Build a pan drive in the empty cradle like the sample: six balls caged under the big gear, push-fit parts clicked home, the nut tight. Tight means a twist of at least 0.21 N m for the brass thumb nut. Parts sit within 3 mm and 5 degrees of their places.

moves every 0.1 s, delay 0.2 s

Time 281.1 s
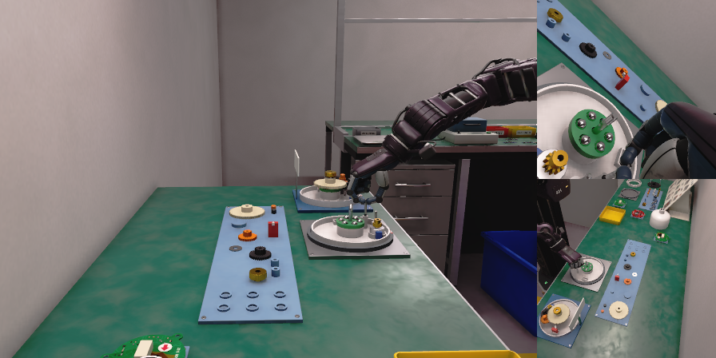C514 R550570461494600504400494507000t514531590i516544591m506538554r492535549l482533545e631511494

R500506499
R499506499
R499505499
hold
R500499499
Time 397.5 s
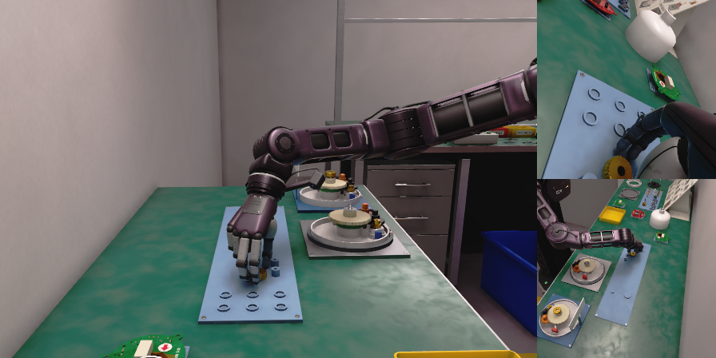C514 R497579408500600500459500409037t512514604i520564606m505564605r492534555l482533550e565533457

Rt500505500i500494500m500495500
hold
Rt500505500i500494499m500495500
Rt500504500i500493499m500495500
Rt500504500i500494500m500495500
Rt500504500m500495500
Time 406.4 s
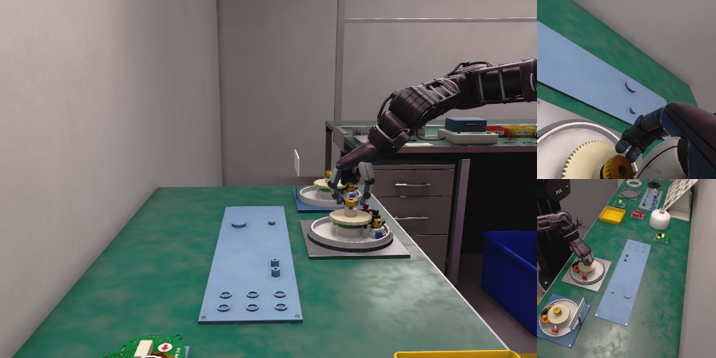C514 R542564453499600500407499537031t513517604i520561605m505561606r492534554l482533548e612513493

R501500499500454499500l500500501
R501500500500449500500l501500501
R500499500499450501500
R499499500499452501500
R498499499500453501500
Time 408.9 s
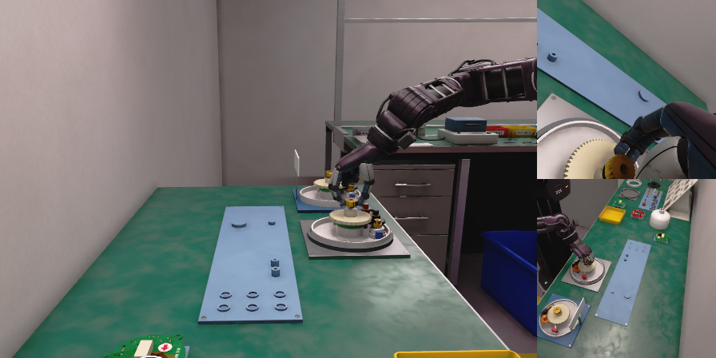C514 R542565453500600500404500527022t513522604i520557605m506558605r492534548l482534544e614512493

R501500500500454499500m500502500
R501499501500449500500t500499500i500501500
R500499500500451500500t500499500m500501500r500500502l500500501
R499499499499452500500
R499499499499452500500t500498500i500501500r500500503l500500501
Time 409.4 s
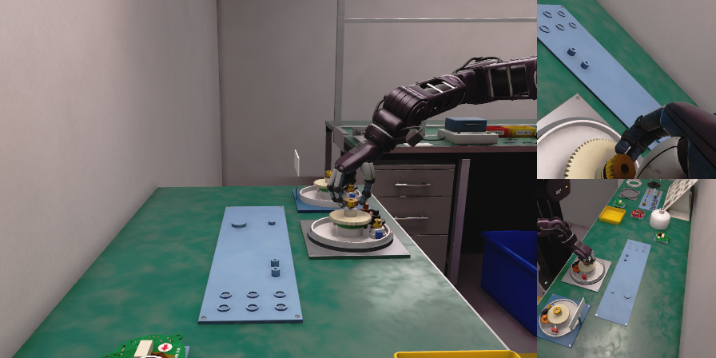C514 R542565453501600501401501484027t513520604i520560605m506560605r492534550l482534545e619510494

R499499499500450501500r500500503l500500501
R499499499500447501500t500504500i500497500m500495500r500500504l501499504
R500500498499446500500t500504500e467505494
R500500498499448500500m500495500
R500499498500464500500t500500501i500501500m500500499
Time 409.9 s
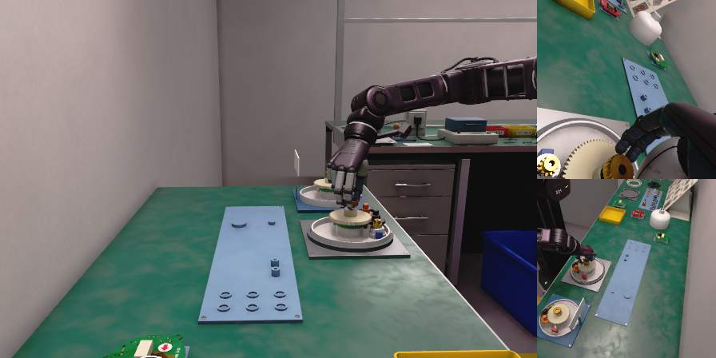C514 R542565453500600501447501415028t513519604i520560605m506560605r492534554l482534547e614511493

R500499498500486500500t500505499i499499500m500498499r500500499
R501499499501515500500t500510498i499497500m500497499r500500497l500500498
R501500499501539500500t500509498
R502500499501551500500t501506499i500499500m500498500
R501499499500553500500t502506499i500498499m499497499r500500498l500500498
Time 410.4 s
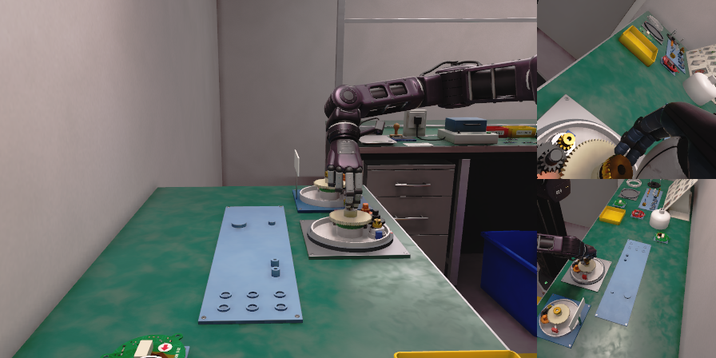C514 R541565453500600500487500401023t513521604i519557605m506556605r492534555l482533549e605512491

R501499499500552500500t503507498r500500498
R501500498500549501500t503508498i500497499m499496498r500500498l501500498
R501500498500548501500r500500498l501501498
R501500498500548500500t502509498i499495499m500494498r500500498
R500499498500550500500r500500498l500500498
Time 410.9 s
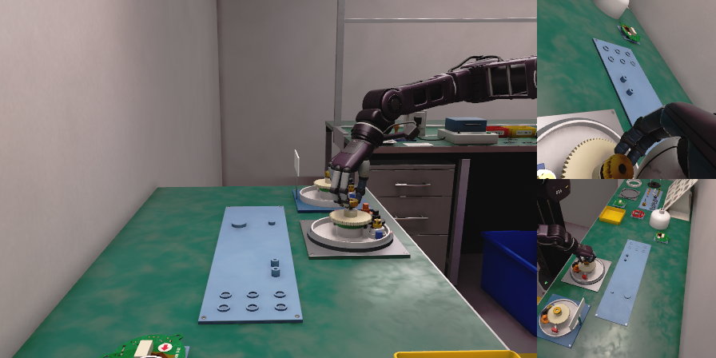C514 R542565453501600501415501447022t512522604i520557605m505557605r492534551l482533546e619509494

R500499498501553501500
R500499498501544501500t502504499i500497499m500497499l500500499e474505496
R500499499501526501500t501500500i501500500m499500500r500500501l500500501
R500499499501500500500t500498500i500502500m500502500
R501499499501472499500t500498500i500503500m500503500
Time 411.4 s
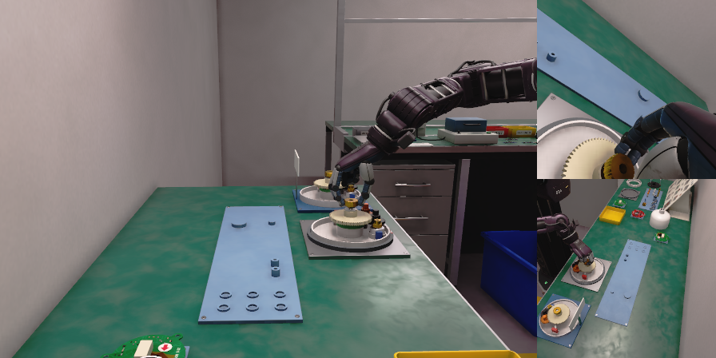C514 R542565453500600499405500532022t512522604i520557605m505557605r492534549l482534544e612512493

R501499499500454499500
R501499500500449500500i500501500
R500500500500450501500
R499499500500452501500
R499499500500452500500
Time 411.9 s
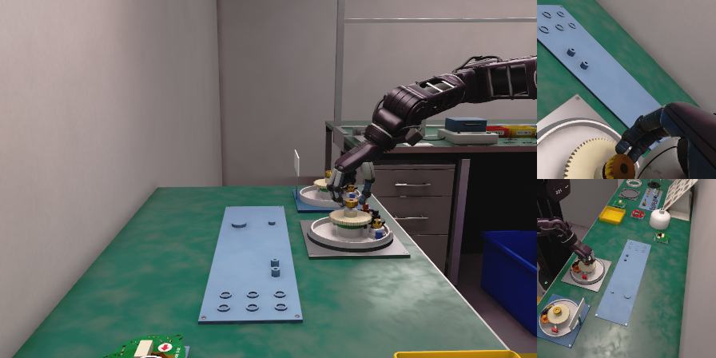C514 R542565453501600500401501484028t512520604i520560605m505560605r492534550l482534545e619509494

R499499499500449500500
R499500498499447500500t501504501i500497501m501496501r500500506l500499505
R500500498499445500500
R500499498499448500500i500496500m500496500
R501499498500464500500t500503499i500499499m500499499r499501501
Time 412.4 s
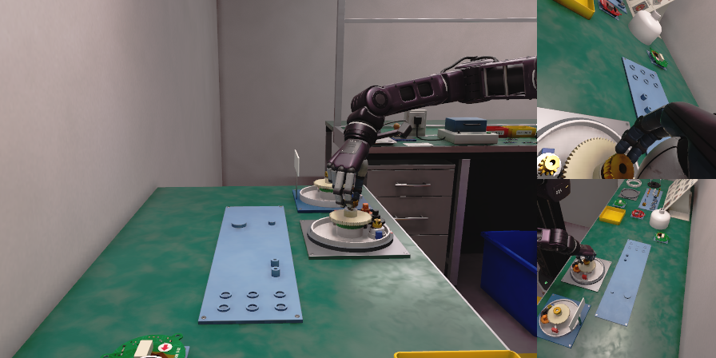C514 R542565453501600501447501415027t512520604i520560605m505559605r492533551l482533546e614510493

R501500498500486500500t500508497i500497498m500498498r499500498l500501499
R501500499501515500500t500510497l501500498e513494504
R501499499501539500500t500511497i499496499m500496499r500500497l501500498
R501499499501552500500i499496500l501500498
R501499498500554501500m500495499r500500498l500500498
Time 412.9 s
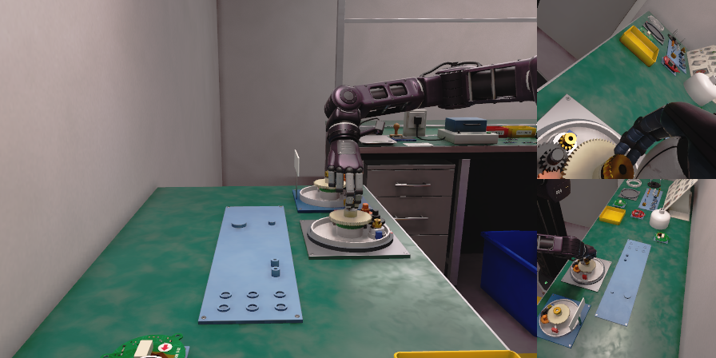C514 R541565453501600500487500401022t513522604i520557604m505557605r491534554l482533549e605512491

R500499498500552501500r500500498l500500498
R500499499499549501500r500500498l500500498
R500500499500548500500
R501500499500549500500r500500498l500501498
R500499499500551500500
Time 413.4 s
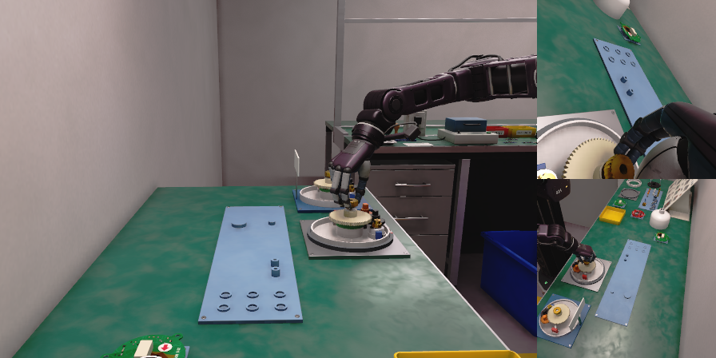C514 R542565453500600501415501447021t511523604i520557605m505557605r492533551l482533546e619509494

R499499499500553500500
R499499499500544501500t501505499i500498499m500497499e475508496
R499499499501527501500t500499500i500499500m500499500r500500501l500499501
R500499500501511500500t500498500i500502500m500502500
Rt500497500i500504500m500504500
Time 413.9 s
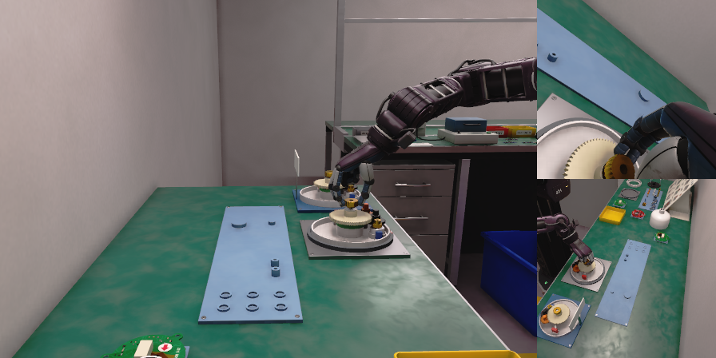C514 R542565453500600499404500527022t511523604i520557605m505558605r492533549l482534544e614512493

hold
Rm500502500
Rt501498500r500500502l500500501
Rt502499500r500500503l501499502
Rt502499500r500500503l501500504
R500500499r500501503
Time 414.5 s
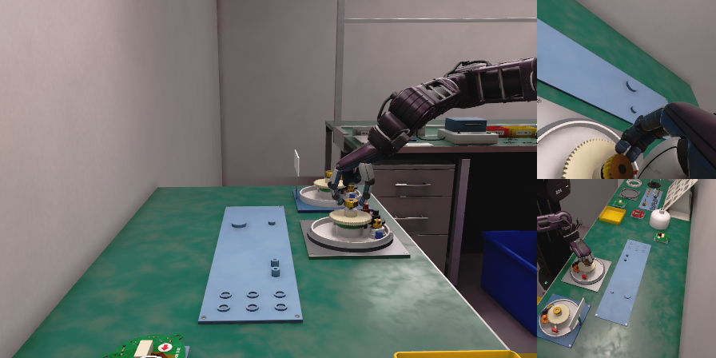C514 R542564453500600500407500537029t511519604i520560605m506561605r492533550l482533545e611512493

R500501498500501499500r500500503
R500501498500490499500r500500502l500500501
R500501499500469499500l500500501
R500500500499453500500
R501499500499449500500
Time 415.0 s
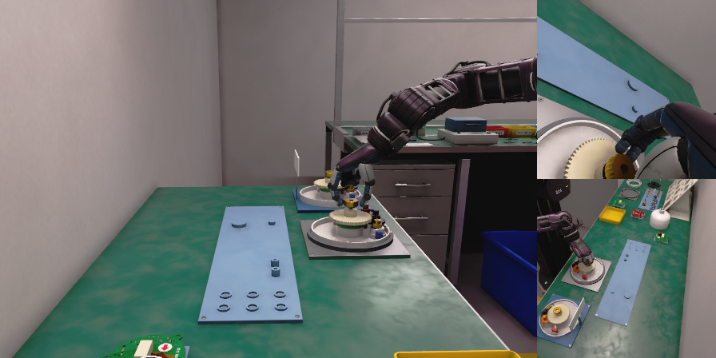C514 R542565452501600500406501533030t512518604i520561605m506561605r492533555l482533549e612512493

R500499499499450501500
R499499499499452501500
R499499499499452501500
R499499499500450501500
R500499499500447500500t500504500i500496500m500495500e472503496
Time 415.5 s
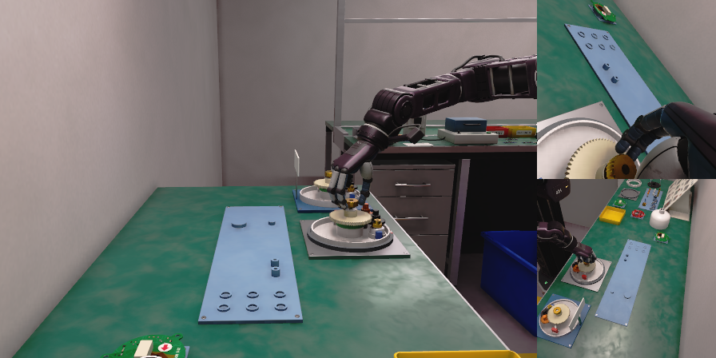C514 R542565453502600500412501453030t513518604i520561605m506561605r492533555l482533550e620509494

R500499498499445500500
R500499498499448500500i500496500m500495500
R500500498499465500500t500501500i500501500m500499500
R500500498500486500500t500505499i499499500m500498499r500500499l500500499
R501500499501515500500t500510498i499497499m500496498r500500497l500500498
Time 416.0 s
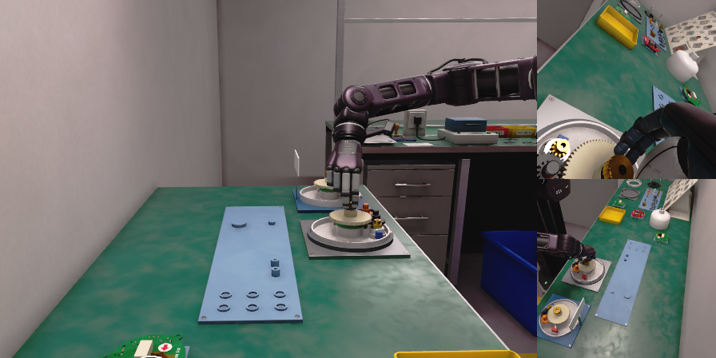C514 R542565453501600500481500402024t513520604i520557605m505557605r492533555l482533550e606511492

R502500499501538500500t500508498m500497498
R502499499501552500500m500497499l501500498
R501499499500554500500t502507499r500500498l501500498
R501499498500551501500t503508499i500496500m499495499r500500498
R501499498500549501500t503509498i500495499r500500498l500500498
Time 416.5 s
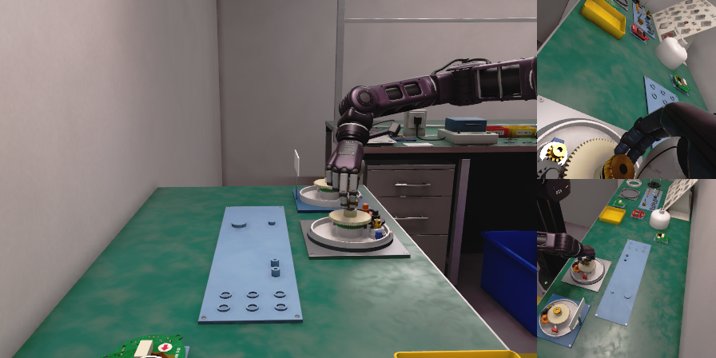C514 R542565453501600501445501417022t511522604i520557605m506557605r492533553l482533547e615510493

R501500498500547500500r500500498l500500498
R500500498500549500500t503510498i499495499m500494498r500500498
R500499498501550500500m500493498r500501498l500501498e488501499
R500499498501553500500t504510498
R500499498501544501500t502505499i500497499m500497499l500500499
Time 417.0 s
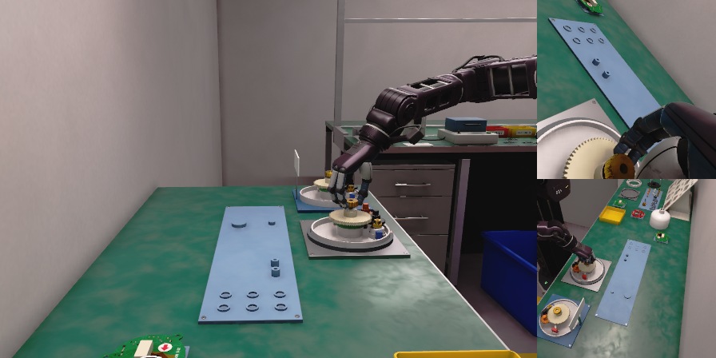C514 R542565453501600500402501478021t512522604i520556605m505557605r492533550l482533545e620509494

R500499498501527501500t499500500i500499500m500500499r500499501l500499501
R500499499501500500500t500498500i500502500m500502500r500499501
R500500499500472499500t500496500i500504500m500503500
R501500499500454500500m500503500
R501500500500449500500
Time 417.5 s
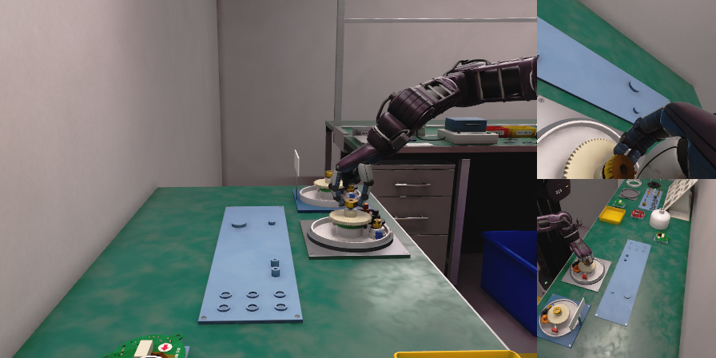C514 R541565453501600500405501532024t511521604i520557605m505558605r492533549l482533544e612511493

R500499500500450501500t501499500r500500503l500500502
R499499500499452501500l500500503
R499499499499452501500
R499499499500449500500r500500502
R500499499500447500500t500505500i500495500m501495500r500501503l500500503
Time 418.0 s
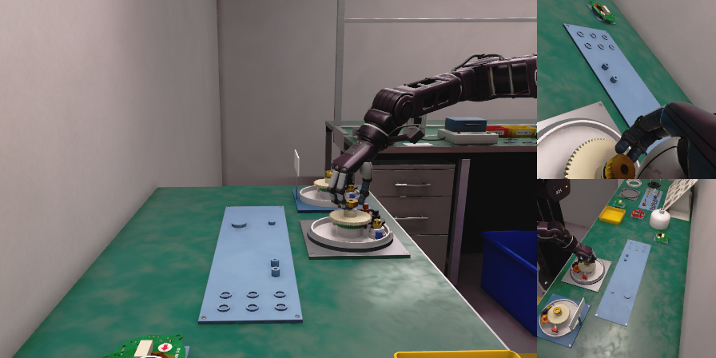C514 R542565453501600500411501454030t512518604i520560605m505561605r492533552l482533546e620509494

R500499498499445500500e467504494
R500500498499448500500m500495500
R500499498500464501500t501503499i499499499m500499499
R501499498500486500500t501508498i499498499m500498499r499500498l501500498
R501499499500515500500t500511497i499497499m500498498
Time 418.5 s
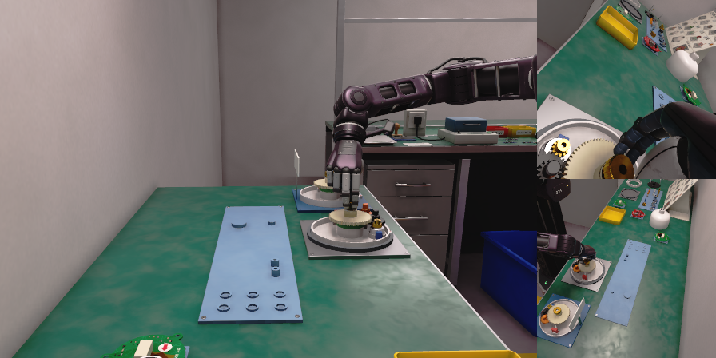C514 R541565453501600500481500402023t513521605i520557605m505557605r492534555l482533550e606511491

R501500499501539500500t499507499i500499500m500499500r500500497
R501500499501552500500i500498500m500498500l501500498
R501499498500553500500t500506499r500500498
R500499498500551501500t502507499i500497500m500496499r500500498l500500498
R500500498500549500500t502509498i499496499m500495498r500500498l500500498
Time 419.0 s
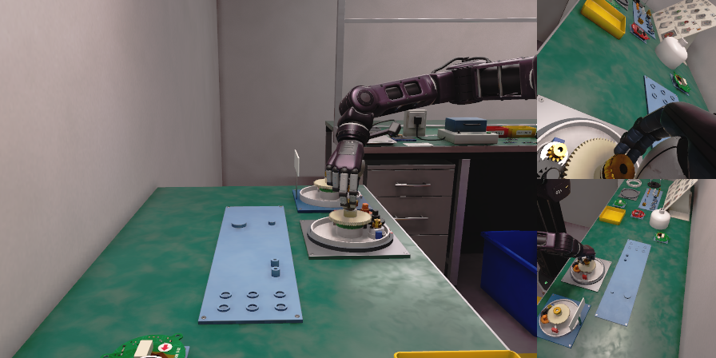C514 R542565453501600501445501417022t511522604i520557605m505558605r492534552l483533547e615509493

R501500498500548500500t503509498r500500498
R500500499500548500500r500500498l500501498
R500499499500549500500r500501498
R500499499501551500500e479504498
R500499499501546500500t502505499i500498499m500497499
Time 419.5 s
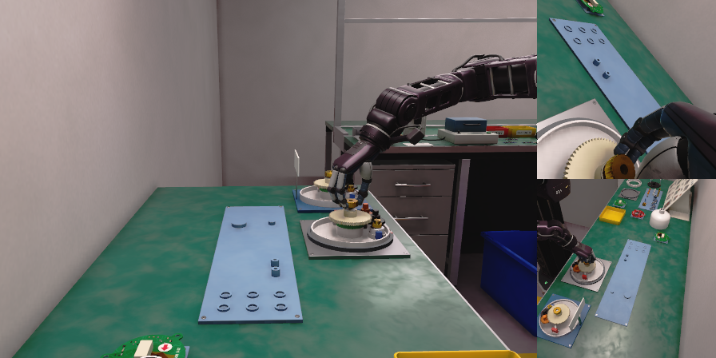C514 R542565453501600500403501477021t511523604i520556605m505557605r492534550l482533545e620509494

R499499499501529501500t500501500i500499500m500499500r500499501l500499501
R500500499501503500500t500498500i500502500m500502500
R501500500500475499500t500496500i500504500m500504500
R501500500500456499500
R501499500500449500500i500502500
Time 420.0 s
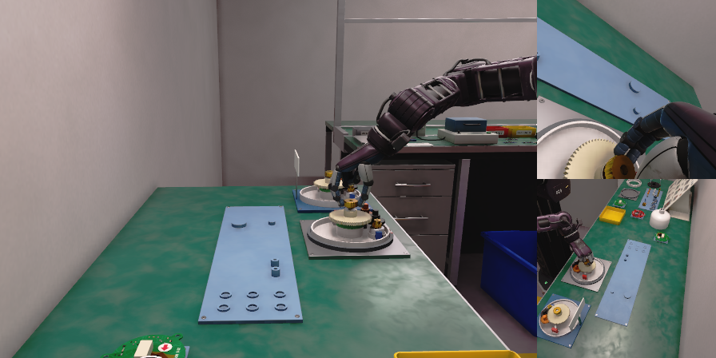C514 R541565452500600500405500533024t510521604i520557605m505558605r492534549l482533545e612511493

R500499500500450500500t501498500m500499500r500500503l500500501
R499499500499451500500m500499500
R498499500499453501500t502499500i500501500r500499503l500501503
R499500499499450501500r500500502l500500503
R500500499500448500500t501505500i500496500m500495500r500501503l500500504
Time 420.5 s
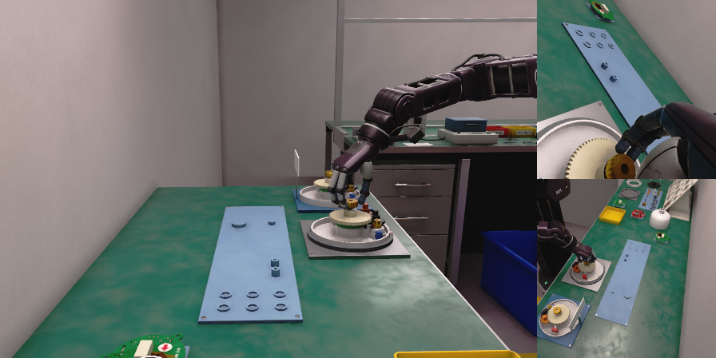C514 R542565453502600500411502455030t511518604i520560605m506561605r492533552l482533546e619508494

R500499498500446500500e467505494
R500499498499447500500
R500499498499461500500t500501500i500501500m500499500
Rt500505499i500499500m500498499r500500499l501500499
R501500499501513500500t500510497i499497499m500496498r500500497l501500498
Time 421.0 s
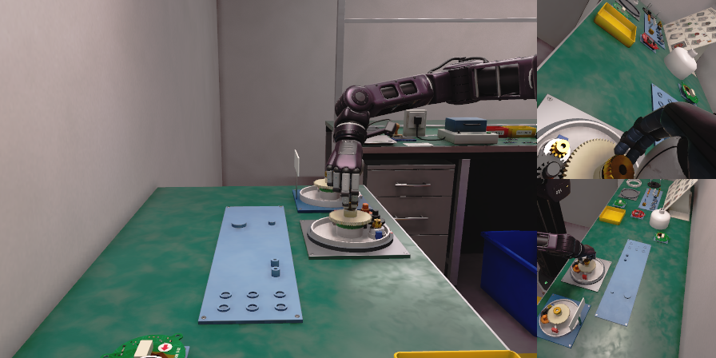C514 R542565453501600500479500402024t513521604i520557605m505557605r492534555l482533550e606511492

R501500499501537500500t500508498m500497499
R501499499501551500500t500506499i500498500l500500498
R501499499501554501500t501506499m499496499r499500498l500500498
R501500499500552501500t501507499i500497500m499495499r499500498
R501500498500549501500t502508498m500494498r500500498l500500498
